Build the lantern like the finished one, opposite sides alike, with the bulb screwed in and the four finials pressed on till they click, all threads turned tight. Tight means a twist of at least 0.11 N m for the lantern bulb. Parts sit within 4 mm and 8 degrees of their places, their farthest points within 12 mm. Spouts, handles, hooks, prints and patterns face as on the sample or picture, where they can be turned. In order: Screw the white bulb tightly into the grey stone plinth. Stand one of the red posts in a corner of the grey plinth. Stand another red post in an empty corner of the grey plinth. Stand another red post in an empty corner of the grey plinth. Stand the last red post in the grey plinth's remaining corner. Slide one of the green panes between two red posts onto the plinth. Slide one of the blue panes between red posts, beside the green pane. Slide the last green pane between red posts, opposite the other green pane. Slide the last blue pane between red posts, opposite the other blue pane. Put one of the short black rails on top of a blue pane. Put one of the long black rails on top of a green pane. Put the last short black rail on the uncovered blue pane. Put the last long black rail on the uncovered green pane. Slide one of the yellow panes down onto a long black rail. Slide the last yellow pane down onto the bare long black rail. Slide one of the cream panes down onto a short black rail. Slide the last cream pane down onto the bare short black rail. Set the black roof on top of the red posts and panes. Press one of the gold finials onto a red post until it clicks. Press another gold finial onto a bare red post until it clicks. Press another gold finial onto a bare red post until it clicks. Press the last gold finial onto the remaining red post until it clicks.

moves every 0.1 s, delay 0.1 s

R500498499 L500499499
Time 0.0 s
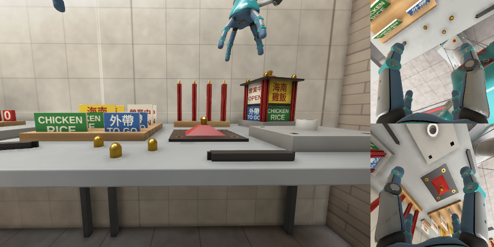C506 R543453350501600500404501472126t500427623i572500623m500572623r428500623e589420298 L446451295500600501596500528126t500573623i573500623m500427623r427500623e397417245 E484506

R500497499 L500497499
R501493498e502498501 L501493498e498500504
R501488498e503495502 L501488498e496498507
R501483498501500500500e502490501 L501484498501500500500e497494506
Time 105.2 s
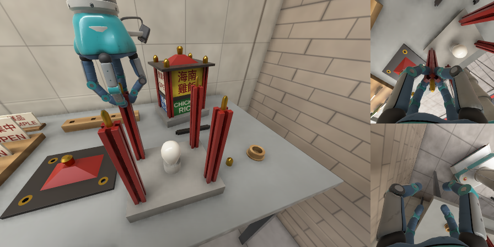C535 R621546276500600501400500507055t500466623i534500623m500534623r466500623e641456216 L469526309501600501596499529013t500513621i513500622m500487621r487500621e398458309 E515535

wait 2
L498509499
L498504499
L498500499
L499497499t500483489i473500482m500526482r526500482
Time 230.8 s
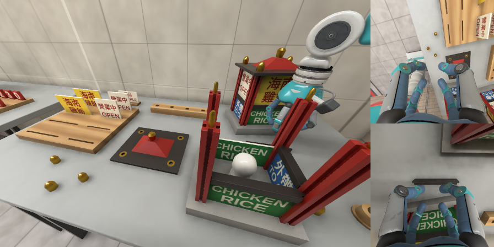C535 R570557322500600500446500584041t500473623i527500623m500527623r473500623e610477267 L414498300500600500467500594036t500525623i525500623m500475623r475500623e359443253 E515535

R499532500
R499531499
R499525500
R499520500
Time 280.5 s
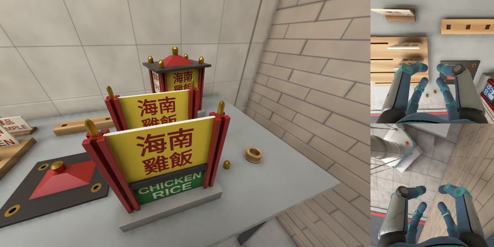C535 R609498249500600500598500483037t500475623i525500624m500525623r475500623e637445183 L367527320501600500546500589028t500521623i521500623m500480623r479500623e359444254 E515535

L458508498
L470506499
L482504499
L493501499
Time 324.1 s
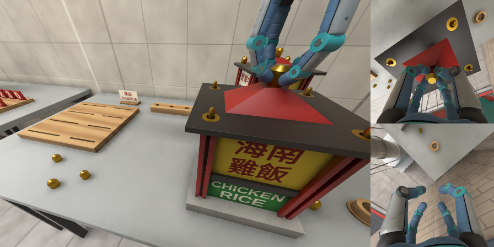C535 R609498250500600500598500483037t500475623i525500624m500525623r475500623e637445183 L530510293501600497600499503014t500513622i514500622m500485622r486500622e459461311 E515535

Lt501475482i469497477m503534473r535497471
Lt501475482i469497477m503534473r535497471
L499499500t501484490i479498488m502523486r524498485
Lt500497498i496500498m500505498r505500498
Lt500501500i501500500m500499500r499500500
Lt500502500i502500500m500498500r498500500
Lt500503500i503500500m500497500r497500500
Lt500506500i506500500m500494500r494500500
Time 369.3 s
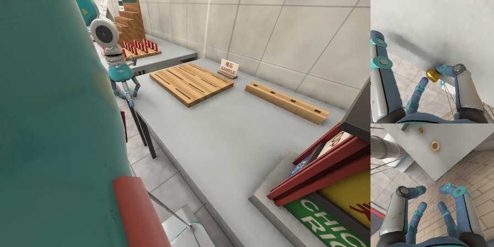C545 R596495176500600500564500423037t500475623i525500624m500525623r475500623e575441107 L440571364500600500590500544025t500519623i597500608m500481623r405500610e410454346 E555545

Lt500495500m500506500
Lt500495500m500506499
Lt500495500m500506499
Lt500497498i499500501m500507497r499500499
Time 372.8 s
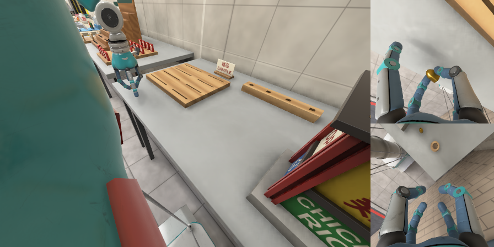C544 R601495184500600500570500429037t500475623i525500624m500525623r475500623e585442113 L437563365500600500586500551012t500514622i575500622m500488623r422500621e402451338 E550544

E372479
E358477
E357477
E369479
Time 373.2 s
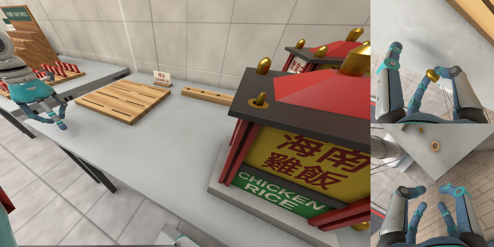C539 R609497242500600500597500475037t500475623i525500624m500525623r475500623e633444173 L376564312500600500547500588012t500514622i575500622m500488623r422500621e360453271 E519539

E393483
E427489
hold
hold
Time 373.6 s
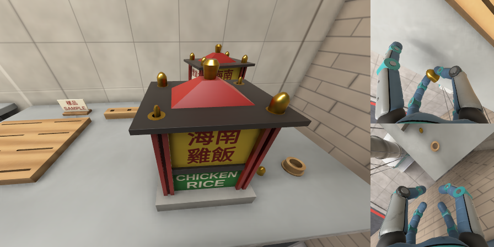C536 R595498284500600500599500517037t500475623i525500624m500525623r475500623e644445231 L353566254500600500507500600012t500514622i575500622m500488623r422500621e354455210 E495535

hold
hold
hold
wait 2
L507494502
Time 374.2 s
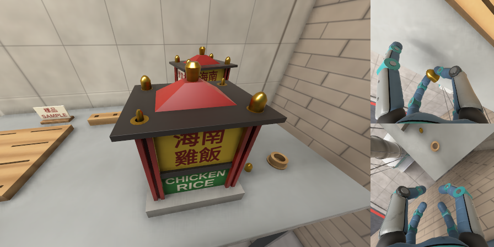C535 R591498290500600500597500523037t500475623i525500624m500525623r475500623e643445240 L351566245500600500502500600012t500514622i575500622m500488623r422500621e356455202 E492535

L514489505
L521485508502503500500
L524483509503506499500
L520486507505510498500
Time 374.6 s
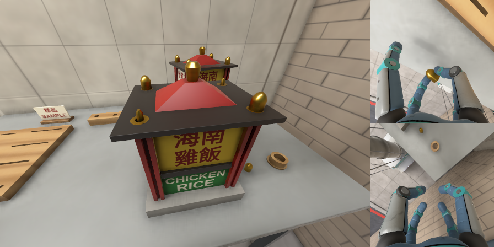C535 R591498290500600500597500523037t500475623i525500624m500525623r475500623e643445240 L357563247500600501503499600012t500514622i575500622m500488623r422500621e356453201 E492535

L514490504508514497500
L511492503509516497500
L512491504509516497500
L516489505509516497500
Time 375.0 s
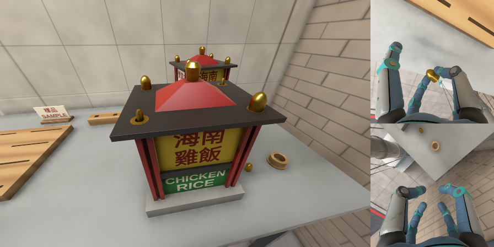C535 R591498290500600500597500523037t500475623i525500624m500525623r475500623e643445240 L364558250505599510522489597012t500514622i575500622m500488623r422500621e358448200 E492535

L520487506509516497500
L523485508509516497500
L524484509509516497500e503494494
L525483509509516497500
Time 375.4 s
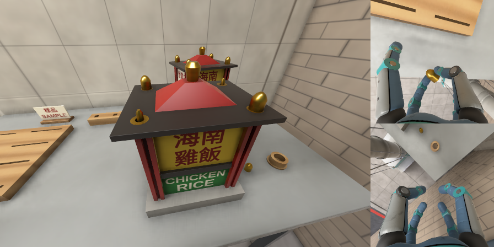C535 R591498290500600500597500523037t500475623i525500624m500525623r475500623e643445240 L372553253513597521544476586012t500514622i575500622m500488623r422500621e359444198 E492535

L526483510509516497500
L525484509509516497500
L525484509509517497500
L526483509509517497500
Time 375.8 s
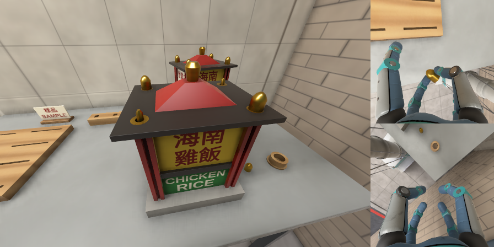C535 R591498290500600500597500523037t500475623i525500624m500525623r475500623e643445240 L385546258524592530564462567012t500514622i575500622m500488623r422500621e361441196 E492535

L525483510509516496500
L525484510509516496500
L525484509509516497500
L526484509509516497500
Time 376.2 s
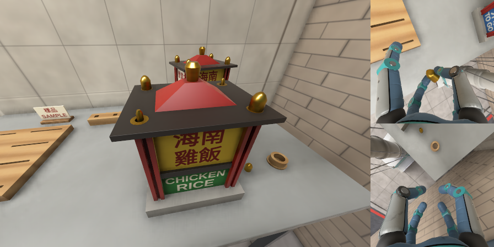C535 R591498290500600500597500523037t500475623i525500624m500525623r475500623e643445240 L396539263537587534575451544012t500514622i575500622m500488623r422500621e361442195 E492535

L526484510509517497500
L526484510509517497500
L525483509509516497500
L525483509509516497500
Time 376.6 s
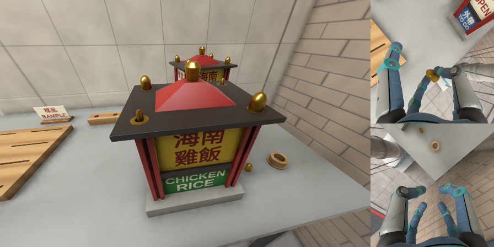C535 R591498290500600500597500523037t500475623i525500624m500525623r475500623e643445240 L408532267549580534581443517012t500514622i575500622m500488623r422500621e360444197 E492535

L525484510509516497500
L525484510509516497500
L524485509509516497500
L523486509509517497500
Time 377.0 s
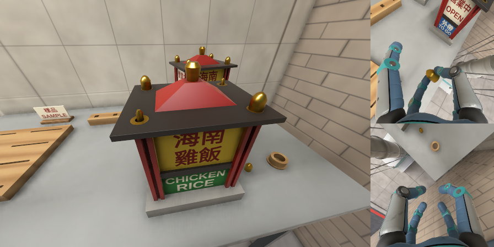C535 R591498290500600500597500523037t500475623i525500624m500525623r475500623e643445240 L417526271559574532580440493012t500514622i575500622m500488623r422500621e358447200 E492535

L522487509509516497500
L521488508509516497500
L520489508509516497500
L519490508509516496500
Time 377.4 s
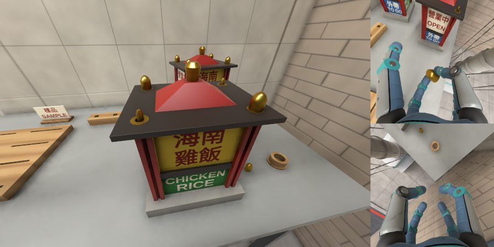C535 R591498290500600500597500523037t500475623i525500624m500525623r475500623e643445240 L429520275570567524571440463012t500514622i575500622m500488623r422500621e356453209 E492535

L519490508509516497500
L522490509510515497500
L527489510512513497500e500513525
L533489512514510496500e501514527
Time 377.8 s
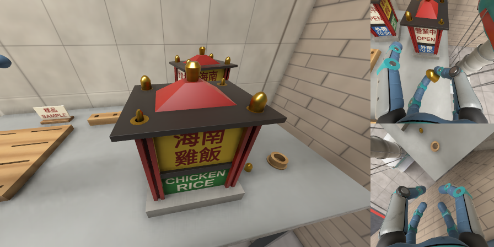C535 R591498290500600500597500523037t500475623i525500624m500525623r475500623e643445240 L438516279578561516556444440012t500514622i575500622m500488623r422500621e355459218 E492535

L536489513516509496500e503514530
L536492513517508496500e504517530
L533494512517507496500
L531496511516507495500
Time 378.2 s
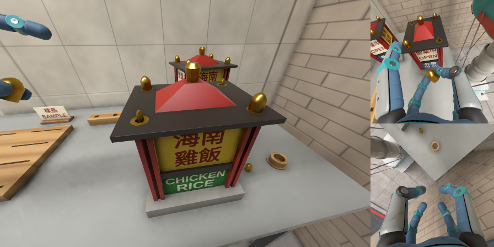C535 R591498290500600500597500523037t500475623i525500624m500525623r475500623e643445240 L454513285583552519544458421012t500514622i575500622m500488623r422500621e357467231 E492535

L529497510516508495500
L526499510516508496500
L524499509517508496500
L521500508517508496500
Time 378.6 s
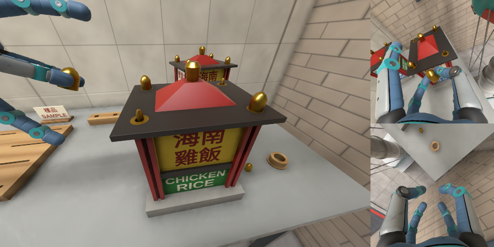C535 R591498290500600500597500523037t500475623i525500624m500525623r475500623e643445240 L465512290588543520533474409012t500514622i575500622m500488623r422500621e359474239 E492535

L520500507516507496500
L520500507514506496500
L520500507512506497500
L517504507507503498500
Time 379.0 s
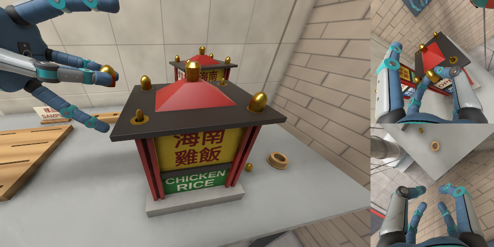C535 R591498290500600500597500523037t500475623i525500624m500525623r475500623e643445240 L475512294593533518521497402012t500514622i575500622m500488623r422500621e365487248 E492535

L513506505e509504513
L508503502500500500500
L503500500
hold
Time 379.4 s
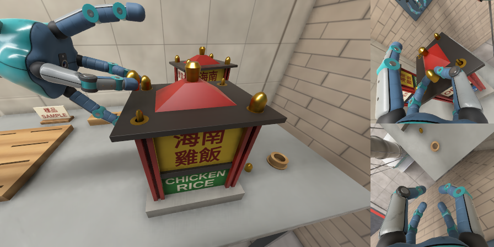C535 R591498290500600500597500523037t500475623i525500624m500525623r475500623e643445240 L480514296593531518518500402012t500514622i575500622m500488623r422500621e367488251 E492535

hold
hold
hold
L500501499
L500503500
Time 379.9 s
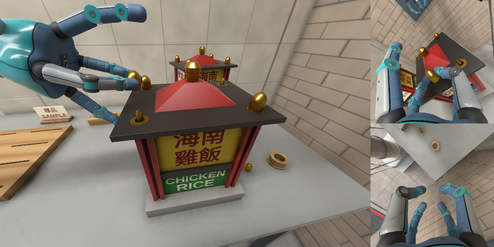C535 R591498290500600500597500523037t500475623i525500624m500525623r475500623e643445240 L480515296593531518519500402012t500514622i575500622m500488623r422500621e367488251 E492535

L500503500
L500503500
L500503499
L500503499
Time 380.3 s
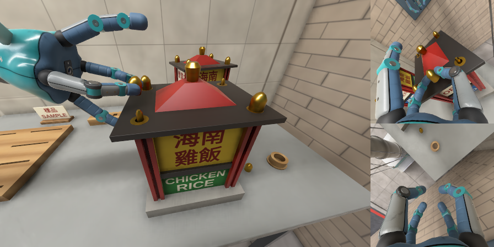C535 R591498290500600500597500523037t500475623i525500624m500525623r475500623e643445240 L480517296593531518519500402012t500514622i575500622m500488623r422500621e368490251 E492535

L500503499
L500503499
L500503499
L500503499
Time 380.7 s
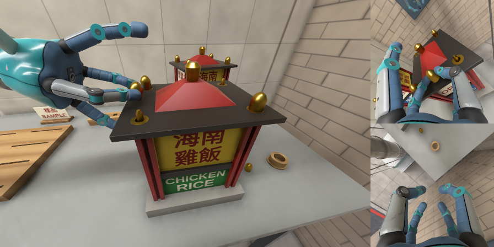C535 R591498290500600500597500523037t500475623i525500624m500525623r475500623e643445240 L480519296593531518519500402012t500514622i575500622m500488623r422500621e368491251 E492535

L500502500
hold
hold
hold
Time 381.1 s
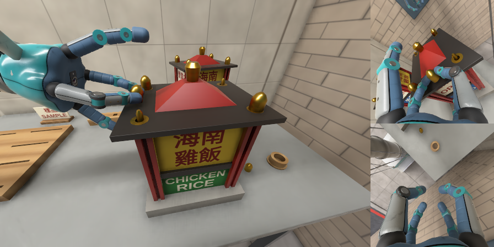C535 R591498290500600500597500523037t500475623i525500624m500525623r475500623e643445240 L480519296593531518519500402012t500514622i575500622m500488623r422500621e368492250 E492535

Lt500494497m500508496
Lt500501500m500501500
Lt500502500m500499500
Lt500503500m500498500
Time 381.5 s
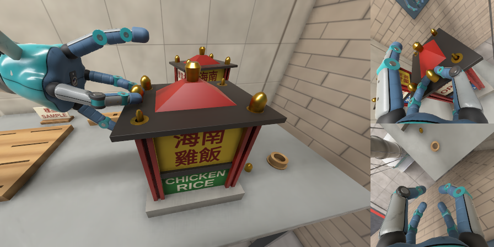C535 R591498290500600500597500523037t500475623i525500624m500525623r475500623e643445240 L480519296593531518519500402015t500515623i575500622m500486624r422500621e368492250 E492535

Lt500503500m500496500
Lt500506500i506500497m500492500r495500497
Li513500493r489500493
Lt500503500i514500492r486500491
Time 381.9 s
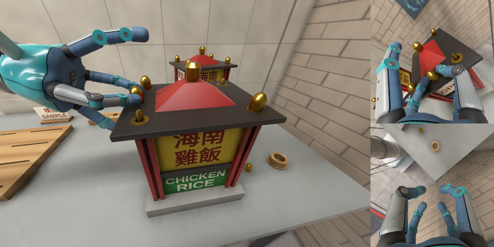C535 R591498290500600500597500523037t500475623i525500624m500525623r475500623e643445240 L480519296593531518519500402027t500521623i580500620m500480623r418500619e368492250 E492535

Li513500492
Li510500493r491500493
L500498499r494500495
L499496499i504500497
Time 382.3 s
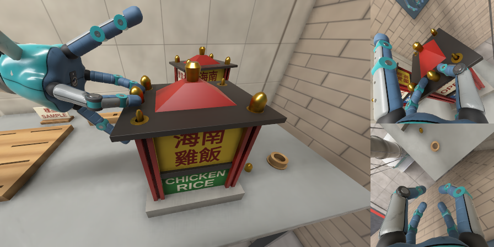C535 R591498290500600500597500523037t500475623i525500624m500525623r475500623e643445240 L480519296593531518519500402030t500522623i594500610m500478624r406500610e368492250 E492535

L498495499i502500498
L497495499
L497496498
L497496498
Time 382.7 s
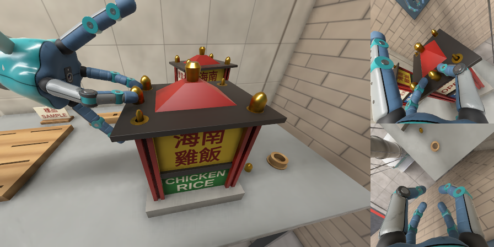C535 R591498290500600500597500523037t500475623i525500624m500525623r475500623e643445240 L479518295593531518519500402030t500522623i596500609m500478624r404500609e367491249 E492535

L497495499
L496494499
L493490498
L488485497
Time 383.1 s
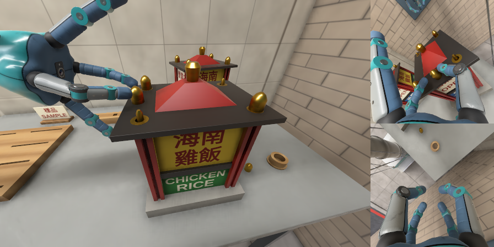C535 R591498290500600500597500523037t500475623i525500624m500525623r475500623e643445240 L477515295593531518519500402030t500522623i596500609m500478624r404500609e366490248 E492535

L485482497
L486483497
L490488497
L495494498
